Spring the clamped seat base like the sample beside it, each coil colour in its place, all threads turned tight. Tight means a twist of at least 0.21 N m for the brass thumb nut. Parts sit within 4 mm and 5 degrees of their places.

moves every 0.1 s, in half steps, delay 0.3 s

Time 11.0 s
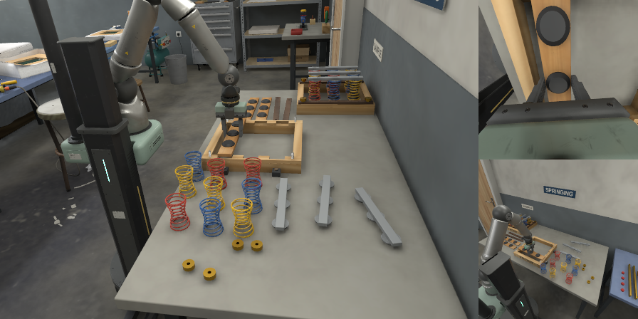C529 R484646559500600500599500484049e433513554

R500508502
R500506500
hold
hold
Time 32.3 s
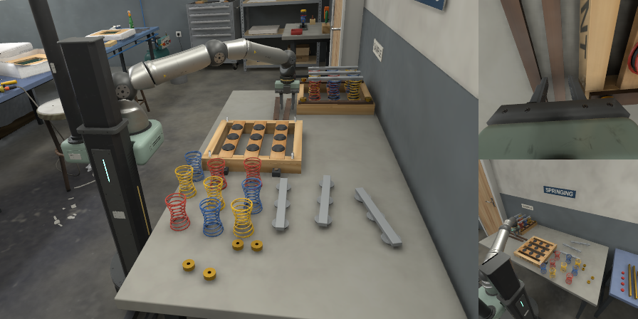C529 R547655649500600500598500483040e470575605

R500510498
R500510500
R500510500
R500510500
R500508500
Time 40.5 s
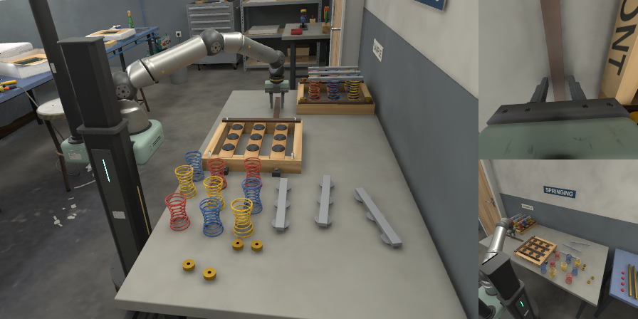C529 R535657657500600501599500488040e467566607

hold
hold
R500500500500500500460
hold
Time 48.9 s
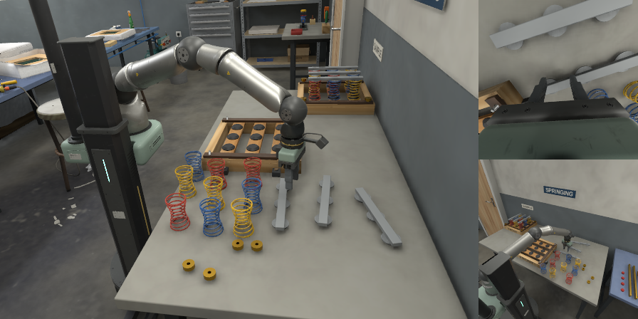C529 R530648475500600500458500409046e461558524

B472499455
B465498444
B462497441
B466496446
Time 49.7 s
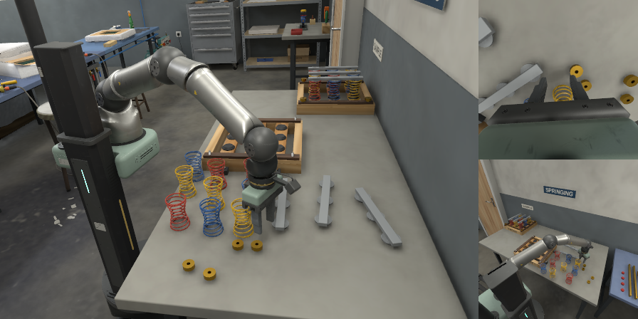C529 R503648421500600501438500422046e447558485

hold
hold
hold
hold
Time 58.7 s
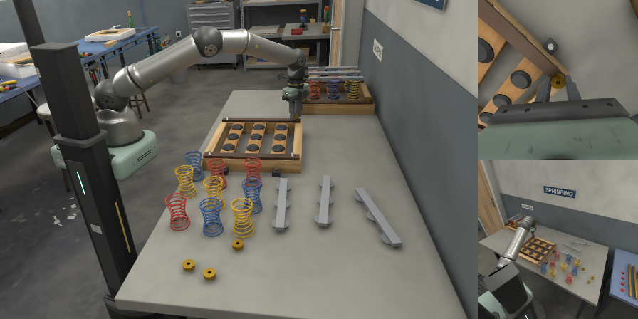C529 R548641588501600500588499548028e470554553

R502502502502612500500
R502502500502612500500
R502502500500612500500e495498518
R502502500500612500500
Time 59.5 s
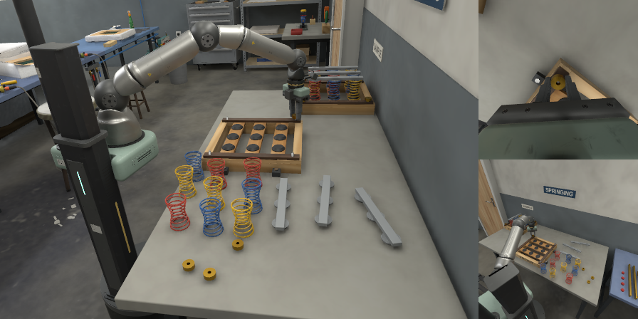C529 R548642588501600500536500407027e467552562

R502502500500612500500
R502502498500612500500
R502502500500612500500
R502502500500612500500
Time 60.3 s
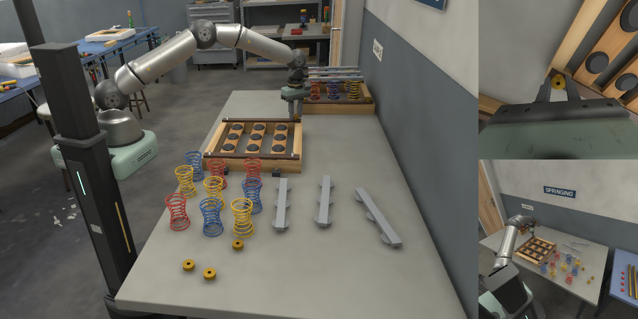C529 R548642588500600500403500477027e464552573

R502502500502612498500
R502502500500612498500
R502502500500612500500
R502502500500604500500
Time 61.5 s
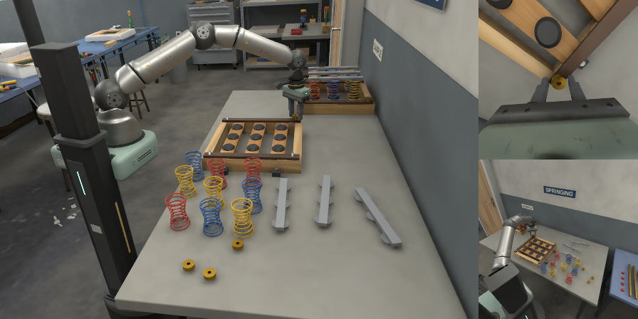C529 R548642588500600500426500567039e463554578

R500500500500382500500
R500500500498382500500
R500500500500382500500
R500500500500382500500
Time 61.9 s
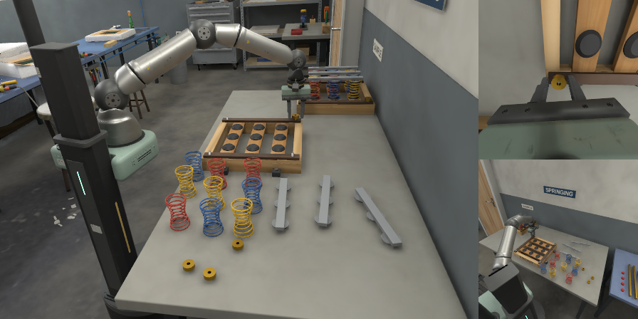C529 R548642588501600500401501484039e464552573

R500500500500382500500
R500500500498382500500
R500500498498382500500e508500469
R500502500500382500500
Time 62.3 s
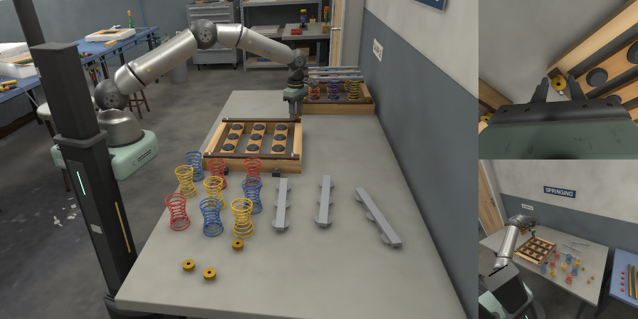C529 R549642588501600500451501413039e466552568

R500500500500382500500
R498500502500382500500
R500500500498382500500
R500500498498382500500
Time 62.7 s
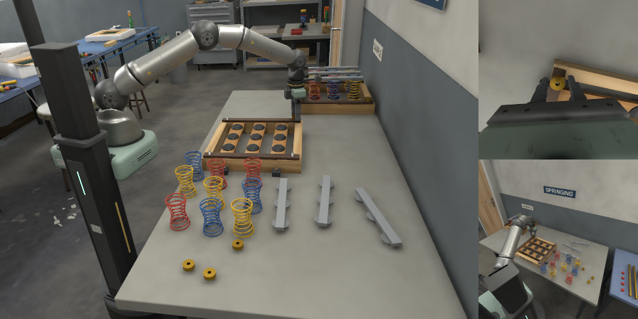C529 R549642588501600500538500407039e467552562

R500500500500382500500
R500500500500382500500
R500500500500382500500
R500500500498382500500
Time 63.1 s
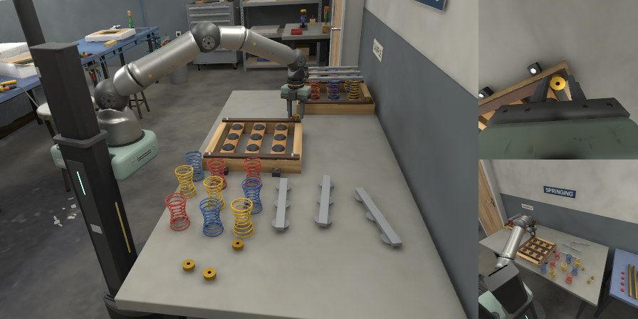C529 R548642588501600500596499471039e469553557

R500500500498382500500
R500500500500382500500e508514473
R500500500500382500500
R500500500500382500500
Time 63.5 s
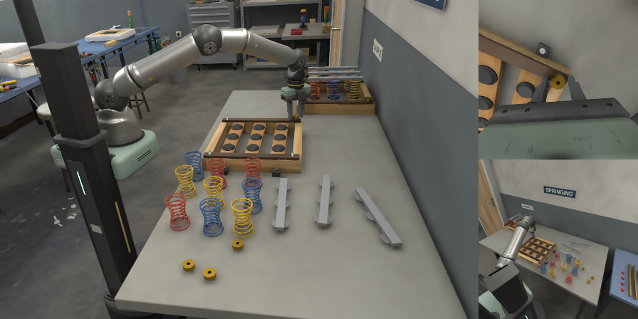C529 R548642588501600500582500557039e470555553

R500502502500382500500
R500502500500390500500
R500500498500432500500
hold
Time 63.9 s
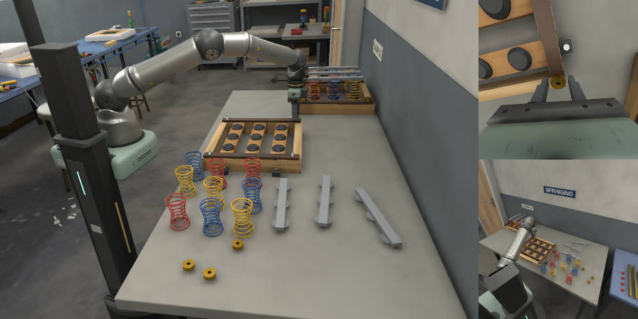C529 R548642588500600500506500600039e471558548

hold
R500500500500500500500
hold
R500500500500500500481
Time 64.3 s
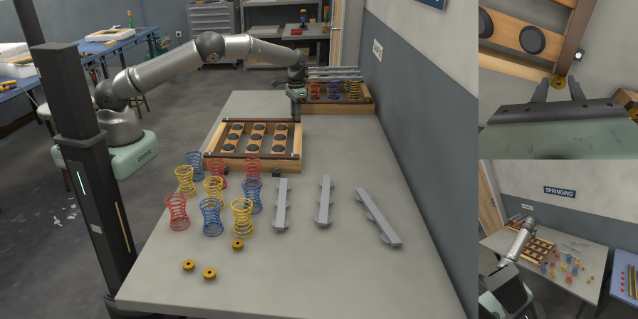C529 R548642588500600500476500597039e472559546

hold
R500500502500508500500
R500500498500550500500
R500500498500596500500
R500500500500614500500
R500500500500618500504e496490516
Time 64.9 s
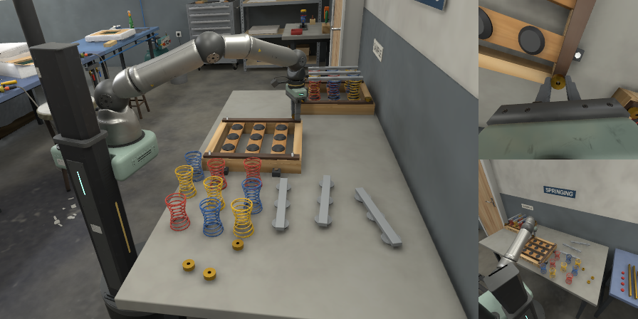C529 R548642588500600500483500599027e472558547

R500500500500618500500
R500500500500618500500
R500500500500620500500
R500500500500618500500
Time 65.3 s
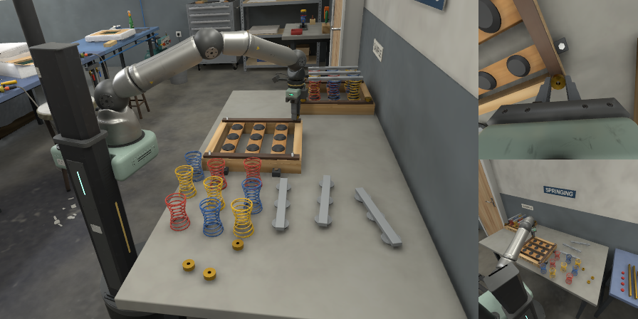C529 R548642588500600500563500577027e470556551

R502500500500618500500
R502500500502618500500
R502500500502618500500
R502500500500618500500
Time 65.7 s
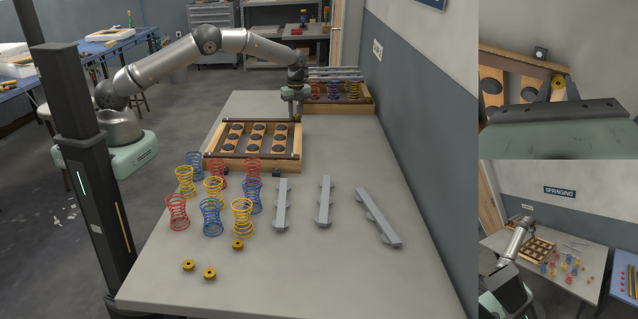C529 R548642588500600500600500499027e469553556

R502500500500620500500e495496520
R502500500500618500500
R502500500500618500500
R502500500500618500500
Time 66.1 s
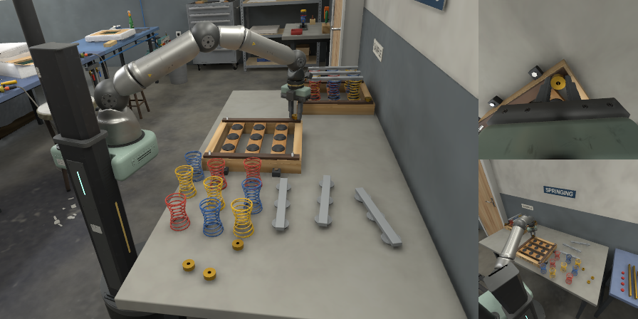C529 R548642588500600500561500421027e467552561

R502500498500618500500
R502500498500618500500
R502500498500618498500
R502500498500618498500
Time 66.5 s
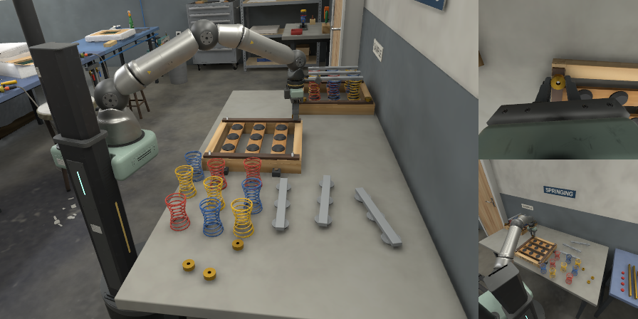C529 R548642588500600500476500403027e466552567

R502500498500618500500
R502500498500618500500
R502500498500620500500
R502500498500620500500
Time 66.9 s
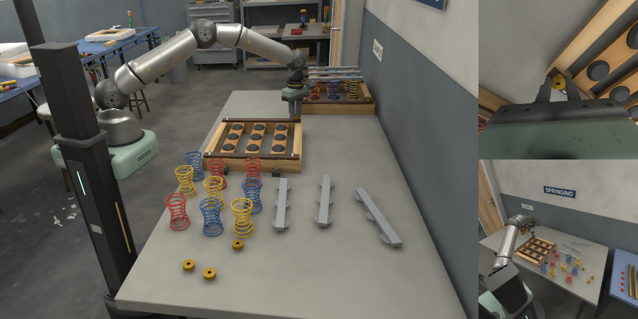C529 R548642588500600500409500458027e465552573

R502500498500618500500e496506514
R500500498500618500500
R500500498500618500500
R500500498500610500500
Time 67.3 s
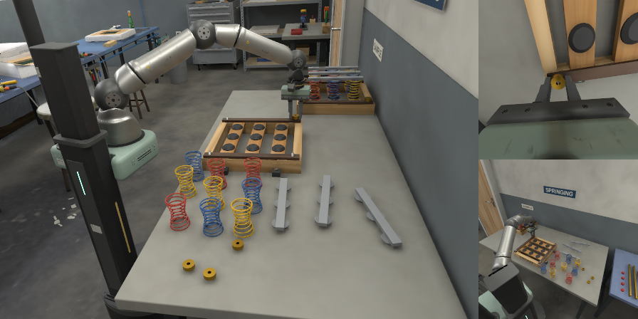C529 R548642588500600500411500545027e463554577

R500500498500568500500
R500500498500516500512
R500500498500454500500
R500500498500406500500
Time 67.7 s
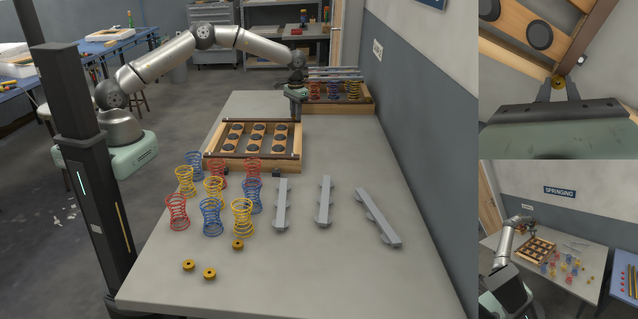C529 R548642588501600500472500596027e462555581

R500500500500386500500
R500500502500382500500
R500500502500380500500
R500500500500382500500
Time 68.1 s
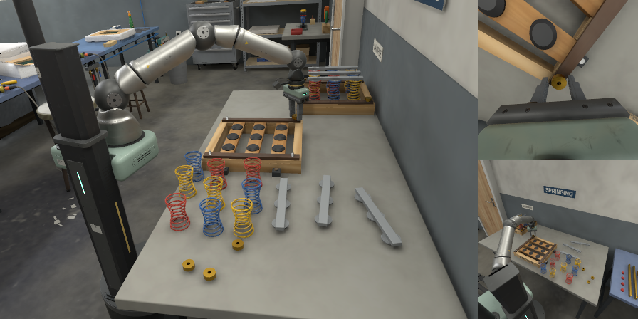C529 R548642588500600500434500576039e463554578

R500500500500382500500
R500500500500382500500
R500500500500382500500
R500500500500382500500
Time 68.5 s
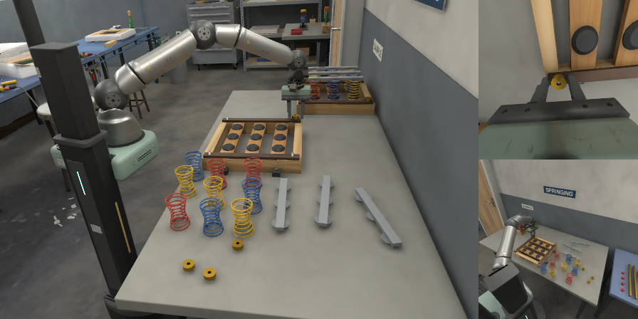C529 R548642588500600500400500496039e465553573

R500500500500382498500
R500500500500382498500
R500500500498382500500
R500500500498382500500e508502471
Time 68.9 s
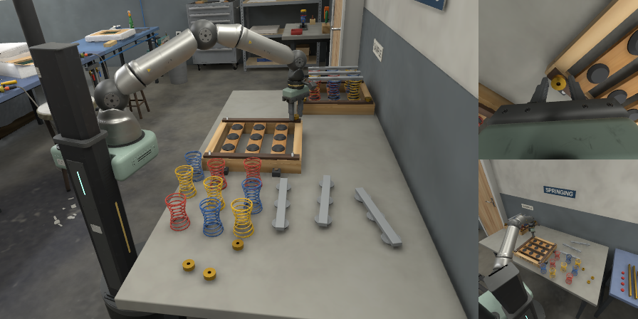C529 R549642588500600500441501419039e466552568

R500500500500384500500
R500500498500382500500
R500502500498382500500
R498502500498382500500
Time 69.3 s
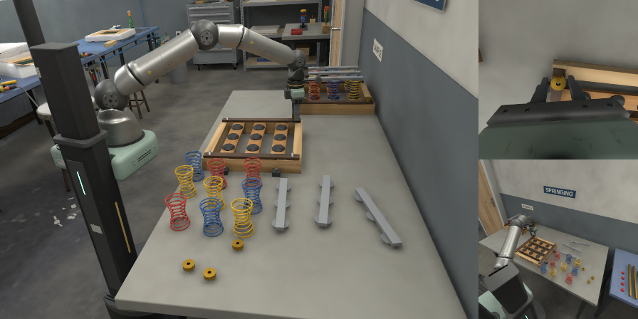C529 R549642588501600500527500404039e467552562

R500500500500382500500
R500498500500382500500
R500500500498382500500
R500500500498382500500
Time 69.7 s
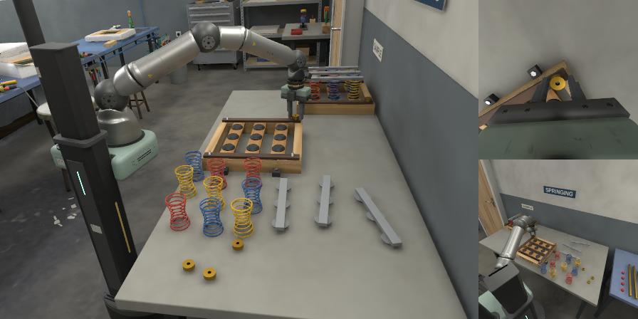C529 R548642588501600500592499461039e469553557

R500500502500382500500e508512471
R500500500500382500500
R500500500500382500500
R500500502500382500500
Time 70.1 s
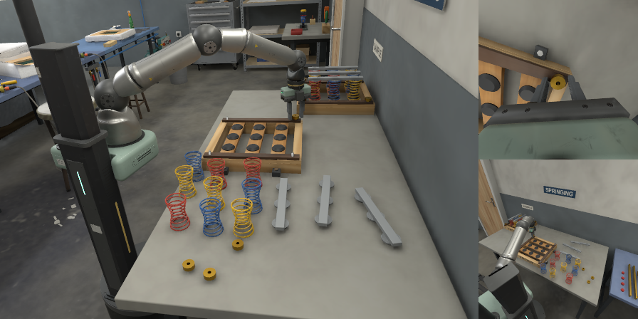C529 R548642588501600500588500547039e470555552

R500502498500382500500
R500500500500390500500
R500500500500432500500
R500500500500476500500
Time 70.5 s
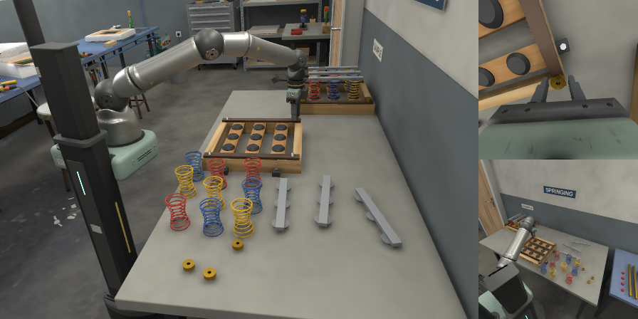C529 R548642588500600500518500598039e472558547

hold
R500500500
R500500500500502498481
hold
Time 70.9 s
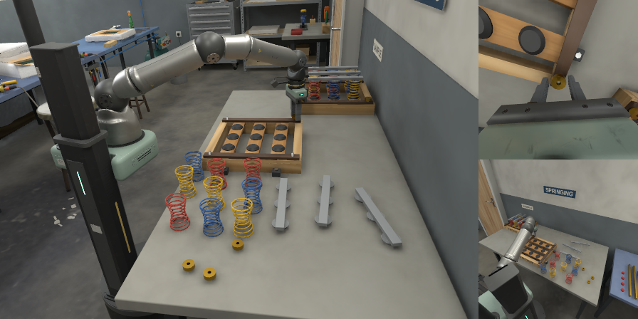C529 R548642588500600500476500597039e472559546

R500500500500508500500
R500500498500550502500
R500500498500594500500
R500500500500614500500
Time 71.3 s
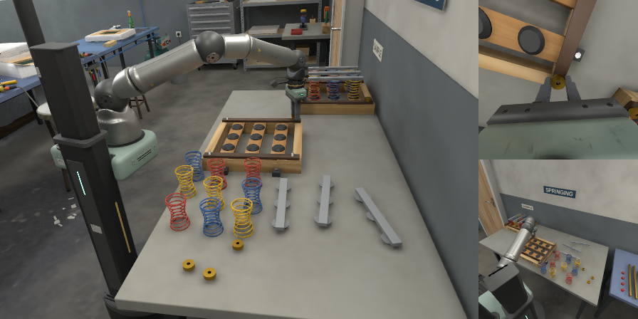C529 R548642588501600500479500598027e472558546

R500500500500618500504e496492516
R500500500500618500500
R500500500502620500500
R500500500502618500500
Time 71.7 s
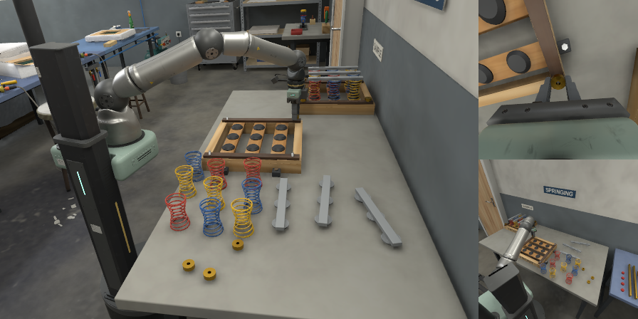C529 R548642588501600500554500584027e471556550

R502500500500618500500
R502500500500618500500
R502500500500618500500
R502500500500618500500
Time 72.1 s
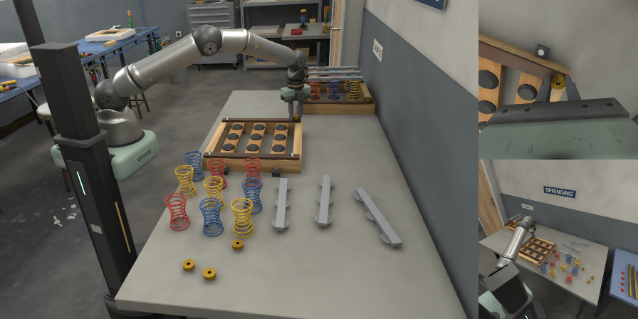C529 R548642588501600500600499509027e469554555

R502500500500618500500
R502500500500618500500
R502500500500618500500
R502500500500618500500e494498517
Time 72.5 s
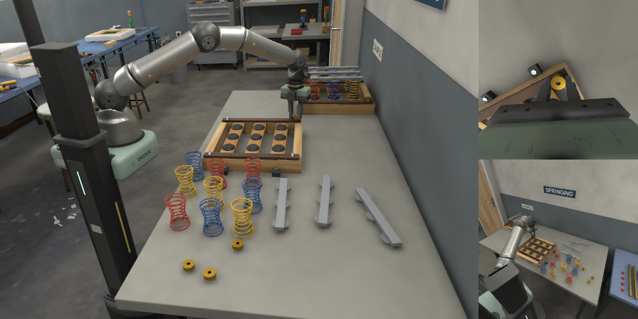C529 R548642588500600500570500428027e468552560

R502500500500618498500
R502500498500620498500
R502500498502620500500
R502500498502618500500
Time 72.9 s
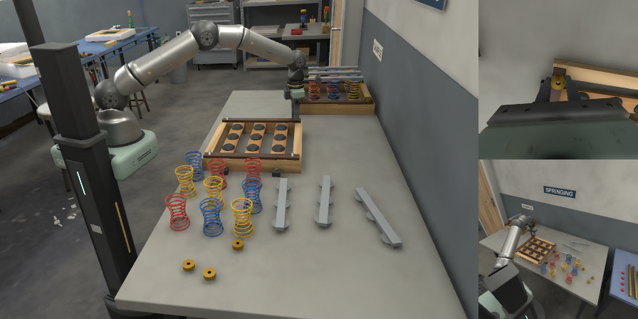C529 R548643588500600500488500401027e466552565

R502500498500618500500
R502500498500618500500
R502500498500618500500
R502500498500618500500
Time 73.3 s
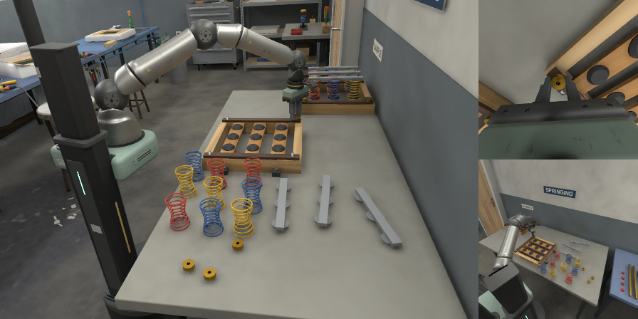C529 R548643588500600501414501448027e465552571

R502500498500618500500
R502500498500618500500
R500500498500618500500
R500500498500618500500
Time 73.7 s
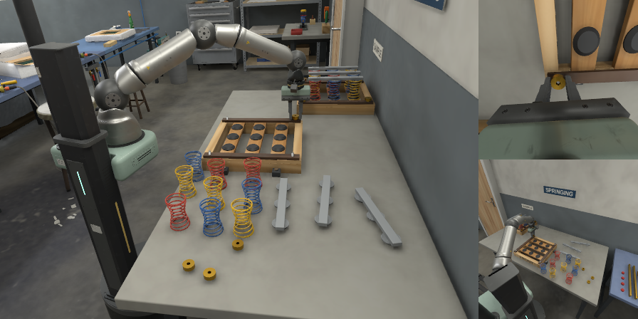C529 R548643588501600501406500535027e464553576

R500500498500610502500
R500500498500568502500
R500500498500516500512
R500500498498454500500
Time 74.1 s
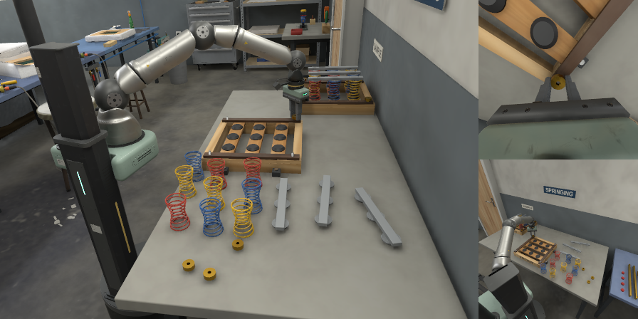C529 R548643588501600501466500594027e462555582

R500500500498406500500e506490475
R500500502500384500500
R500500498500382500500
R500502500500382500500
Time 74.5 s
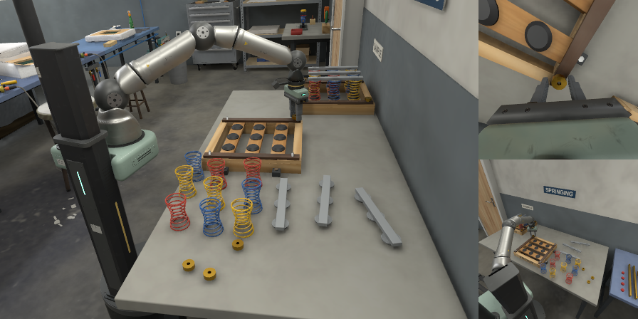C529 R548643588501600500443500582039e463555580

R500500502500382500500
R500500500500382500500
R500500500498382500500
R500500500498382500500
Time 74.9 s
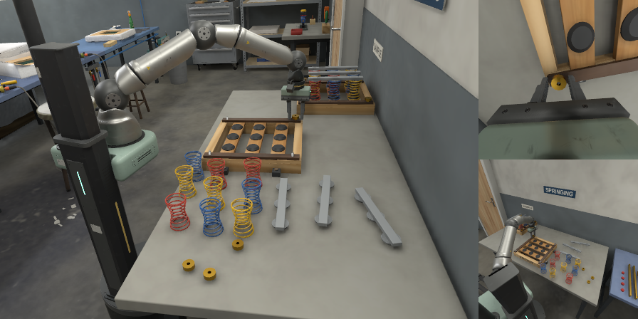C529 R548643588501600500400501507039e464553574

R500500500500382500500
R500500500500382500500
R500500500500382500500
R500500500500382500500
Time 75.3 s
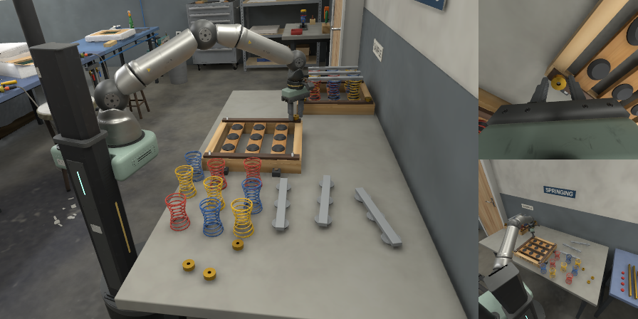C529 R549643588501600500433501426039e465552569

R500500500498382500500
R498500500498382500500
R498502500500382500500
R500502500500382500500e510506469
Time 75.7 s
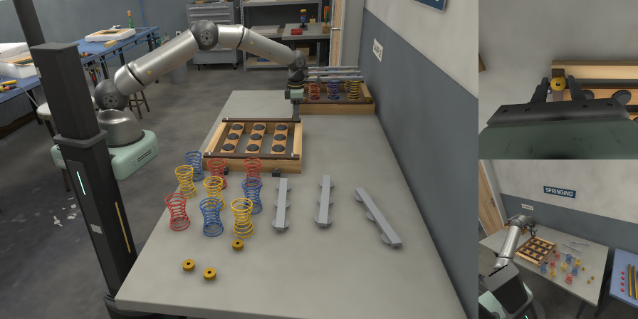C529 R549643588501600500516500401039e467552564

R500500500498382500500
R502498500498382500500
R500500500500382500500
R500500500500382500500
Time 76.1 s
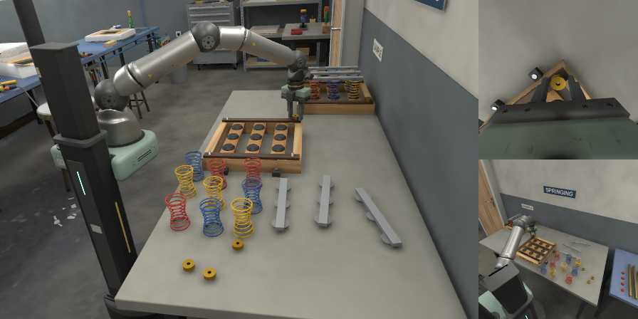C529 R548643588501600500587499451039e468553558

R500500498500382500500
R500500500500382500500
R500500500498382500500
R500500500498384498500
